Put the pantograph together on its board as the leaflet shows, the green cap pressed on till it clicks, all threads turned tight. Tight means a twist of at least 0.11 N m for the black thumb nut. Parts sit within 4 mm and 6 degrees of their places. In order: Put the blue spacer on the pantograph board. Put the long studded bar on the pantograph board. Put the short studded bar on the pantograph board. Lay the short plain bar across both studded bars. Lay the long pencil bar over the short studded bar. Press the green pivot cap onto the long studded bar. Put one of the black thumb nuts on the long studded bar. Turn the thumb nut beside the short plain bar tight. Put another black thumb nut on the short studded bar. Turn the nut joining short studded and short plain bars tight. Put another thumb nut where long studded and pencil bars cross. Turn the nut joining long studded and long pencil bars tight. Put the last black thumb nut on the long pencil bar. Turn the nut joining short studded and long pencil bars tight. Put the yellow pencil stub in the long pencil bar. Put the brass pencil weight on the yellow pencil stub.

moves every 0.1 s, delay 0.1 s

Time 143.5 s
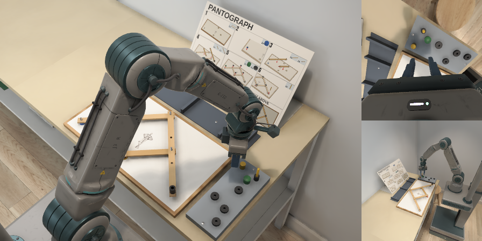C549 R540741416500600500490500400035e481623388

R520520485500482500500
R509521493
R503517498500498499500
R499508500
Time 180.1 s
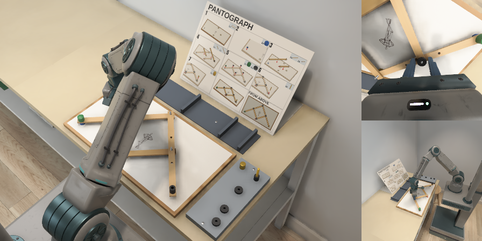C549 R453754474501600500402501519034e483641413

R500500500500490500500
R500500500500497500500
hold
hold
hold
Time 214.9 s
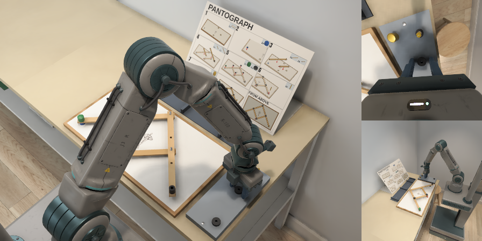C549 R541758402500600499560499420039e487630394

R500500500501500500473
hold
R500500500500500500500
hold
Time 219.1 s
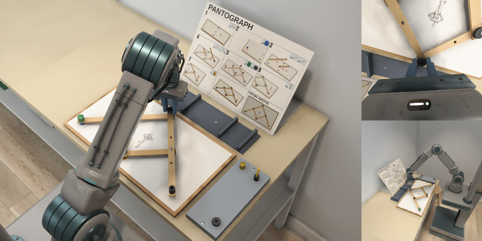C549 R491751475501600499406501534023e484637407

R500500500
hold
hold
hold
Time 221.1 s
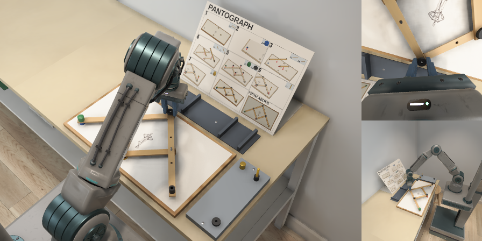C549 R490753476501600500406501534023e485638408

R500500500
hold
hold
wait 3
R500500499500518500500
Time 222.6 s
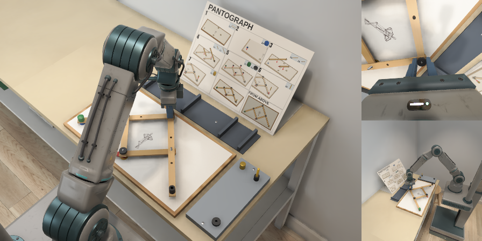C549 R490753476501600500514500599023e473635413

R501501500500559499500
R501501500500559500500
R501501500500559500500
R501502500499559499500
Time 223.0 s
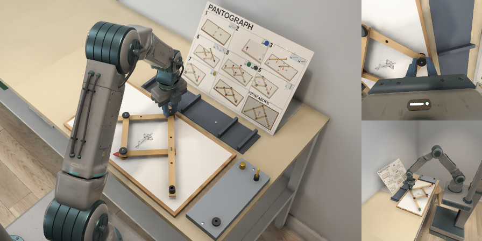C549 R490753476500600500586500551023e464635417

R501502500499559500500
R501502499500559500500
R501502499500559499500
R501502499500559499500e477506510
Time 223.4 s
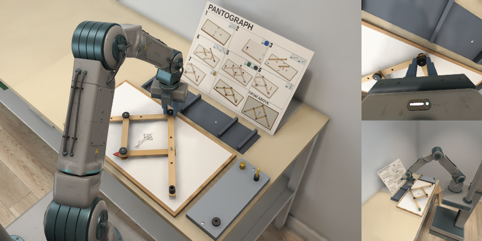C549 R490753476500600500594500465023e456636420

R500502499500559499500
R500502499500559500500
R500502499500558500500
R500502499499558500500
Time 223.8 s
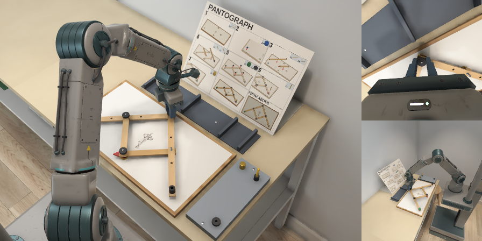C549 R491753476501600500531500405023e447638423

R500502499499559500500e478512510
R500502499500559500500
R500502499500559500500
R500502499500559500500
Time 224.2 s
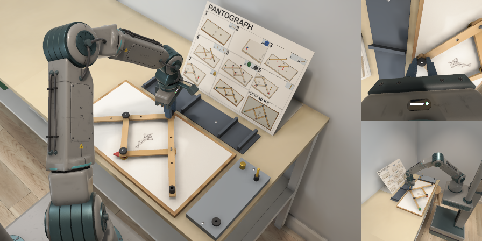C549 R490753475501600500446500416023e438643427

R500502500500559500500
R500502500500559500500e480517510
R500502500500557500500
R500502500500548500500
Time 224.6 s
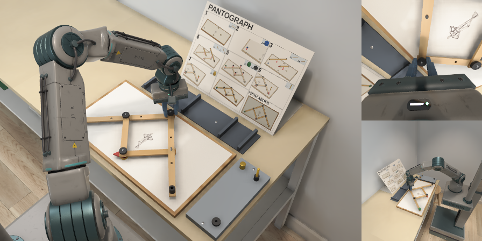C549 R490753475500600500401500489023e430648430

R500502499500537500500
R500501500500527500500
R500501500499520500510
R500501500499511500500
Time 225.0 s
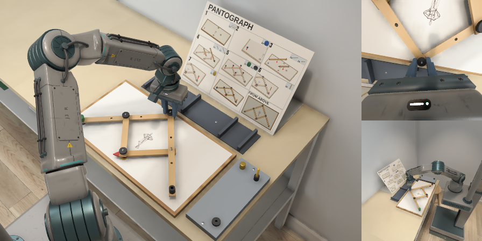C549 R490753476501600500412500547023e426652432

hold
hold
R501500499500497500500
R501500499500482500500
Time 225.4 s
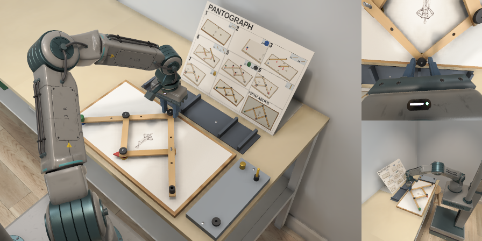C549 R490753476501600499417501555033e425654433

R500500499500464500500e507492496
R500500499500451500500
R500500500500444500500
R501499500500441500500
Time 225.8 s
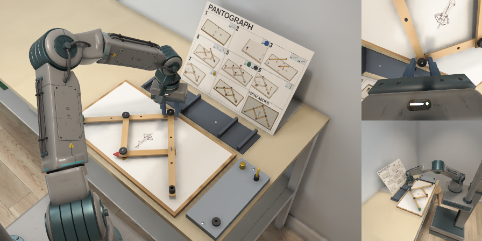C549 R490753475501600499401501511033e428650431

R500499500500441500500
R500499500500441500500e517488493
R500500500500441500500
R500500500499441500500
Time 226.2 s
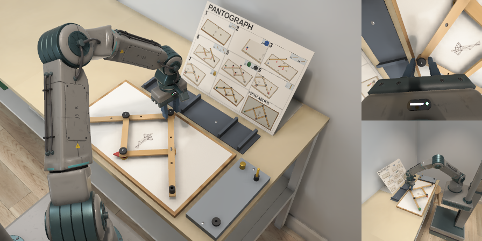C549 R490753475501600500429501430033e436644428

R501500500499441500500
R501499500500441500500
R500499500500441501500
R500500500499441501500
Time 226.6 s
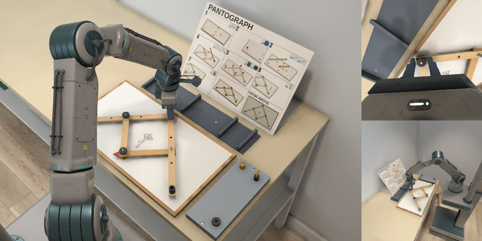C549 R491753475501600500511500401033e445639424

R500500501500441500500e516495493
R500500500500442500500
R499500499500442500500
R500500500500441500500
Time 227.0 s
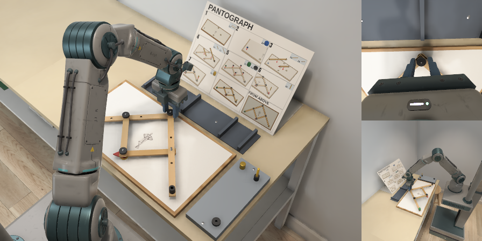C549 R490753476501600500584499446033e453637421

R500499500500441500500
R499500500500441500500
R500500500500441500500
R500500500500441500500
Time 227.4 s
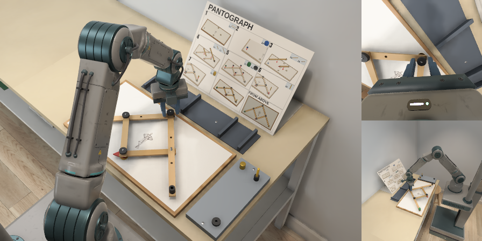C549 R490753476501600500595499532033e462635417

R500499500500441500500e516500494
R500500500500442500500
R499500500500442500500
R500500499500441500500
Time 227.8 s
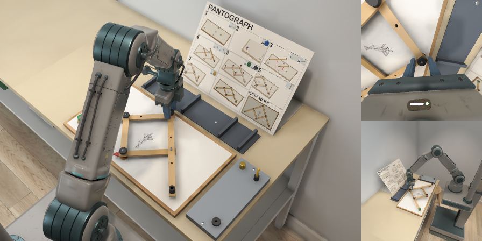C549 R490753476501600500535500594033e470635414

R500500499500441500500
R500500499500441500500
R500500500500443500500
R500500500500453500500
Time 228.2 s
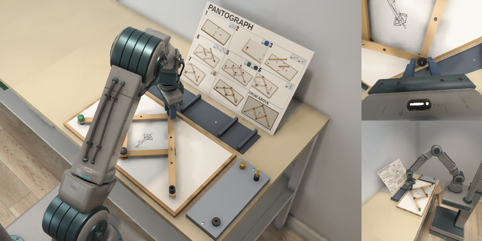C549 R490753475501600500449501586033e479636411

R500500500500464500500
R500500500500473500500e506502497
R500500499500480500480
R500500499500489500500
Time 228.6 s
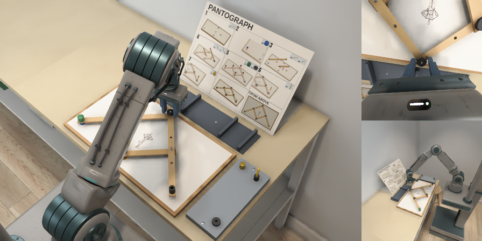C549 R490754476501600500410501543033e484638409

hold
hold
hold
hold
R500500500500519500500
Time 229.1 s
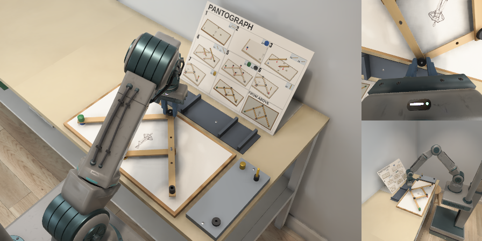C549 R490753475501600500406501534023e485638408

R500501500500538500500
R500501501500549500500
R500501501500556500500
R500502500500559500500
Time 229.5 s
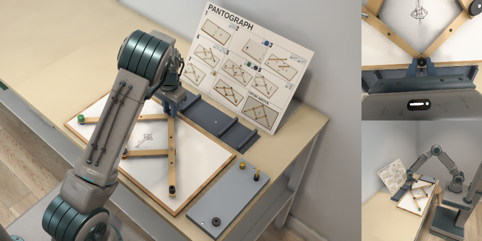C549 R490753475501600500432501573023e481637410

R501502500500559500500
R501502500500559500500e478498509
R501502500500559500500
R501502500500559500500
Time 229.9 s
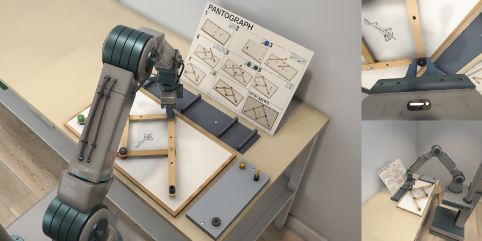C549 R490753476501600500514500599023e472635413

R501502500500559500500
R501502499499559500500
R501502499499559500500
R501502499500559500500
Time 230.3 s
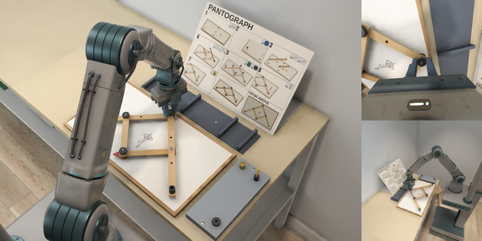C549 R490753476500600500586500552023e464635417

R501502499500560500500
R501502499499560500500e477504511
R501502499499559500500
R500502499499559499500
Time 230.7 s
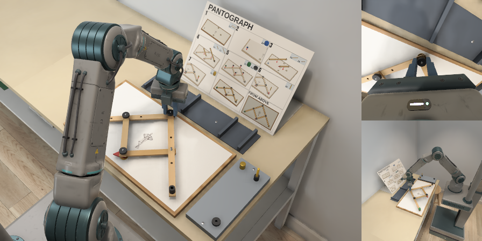C549 R490753476500600500594500465023e456636420

R500502499500559499500
R500502499500559500500
R500502499500559500500
R500502499500559500500e477511510
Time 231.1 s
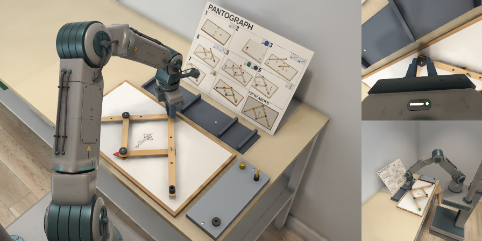C549 R491753476501600500532500405023e447639424

R500502499500559500500
R500502499500559500500
R500502499500559500500
R500502500500559500500
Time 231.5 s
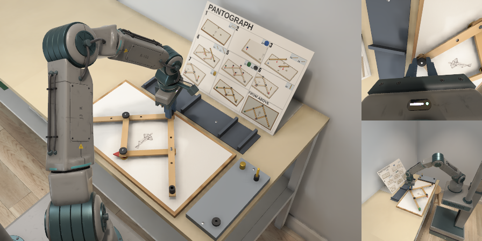C549 R491753475501600500446500416023e438643427

R500502500500559500500
R500502500500559500500e480516509
R500502500500558500500
R500502500500548500500
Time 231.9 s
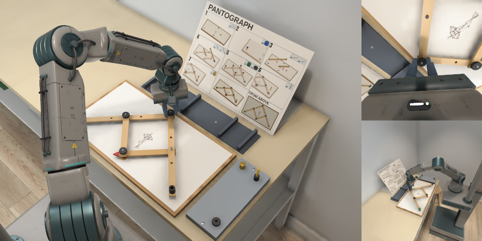C549 R490753475501600500401501489023e430649430

R500502500500537500500
R500502500500527500500
R500502500500520500510
R500502500500511500500
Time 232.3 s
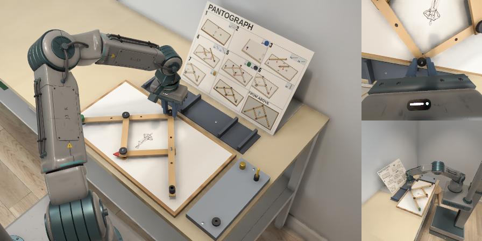C549 R490753475501600500412500547023e425653432

hold
hold
R501500499500497500500
R501500499500482500500
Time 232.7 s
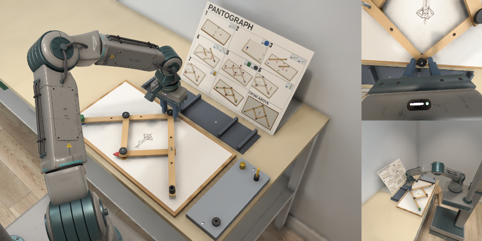C549 R490754476501600500417500555033e425654433

R501499500500464500500e507493497
R500499500500451500500
R500499500500444500500
R500499499500441500500
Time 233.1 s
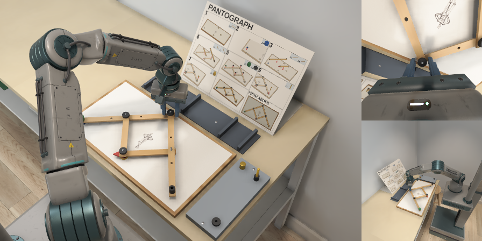C549 R490754476501600500401501511033e428651432

R500499500500441500500
R500500500499441500500
R501500500500441500500
R501500500500441500500e517490492
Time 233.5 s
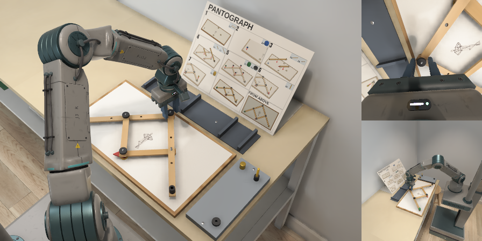C549 R490754475501600499429500430033e436644428

R500499500500441500500
R499500501500441500500
R500500500500441500500
R501500500500441500500
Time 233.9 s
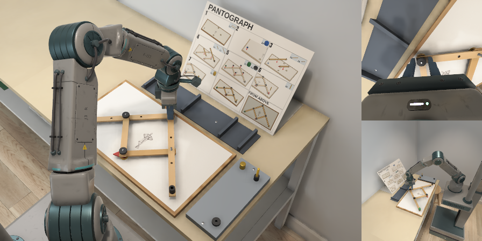C549 R490754476501600500511500401033e444640424

R500499500499442500500
R500499500499442500500e516495494
R500500500500441500500
R500500500500441500500
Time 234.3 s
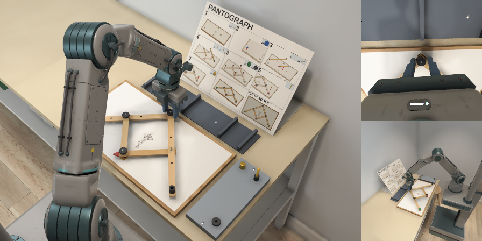C549 R491753476501600499584499446033e453637421

R500500500500441500500
R499500500500441500500
R499500500499441500500
R500500500499441500500e517500493
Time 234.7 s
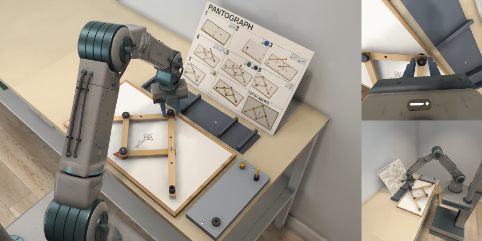C549 R490754476501600500595499532033e462635418

R500500500500442500500
R500500499500442501500
R500499499500441501500
R500500500500441500500
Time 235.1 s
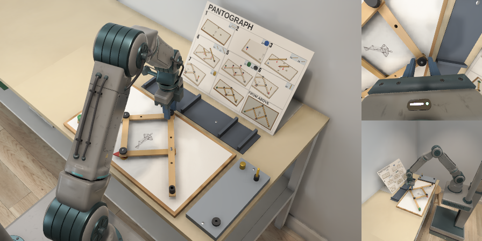C549 R490754476501600500535500594033e470635414

R499500500500441500500e516502494
R500500499500441500500
R500500499500443500500
R500500499500453500500
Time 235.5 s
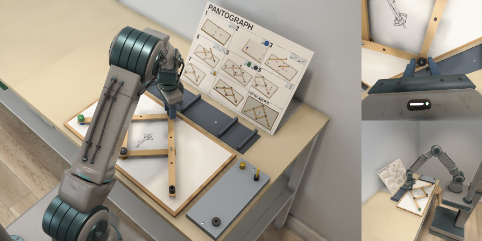C549 R490754476501600499449501586033e478636411

R500500500500464500500
R500500500500473500500
R501500500500480501480
R500500500500489501500
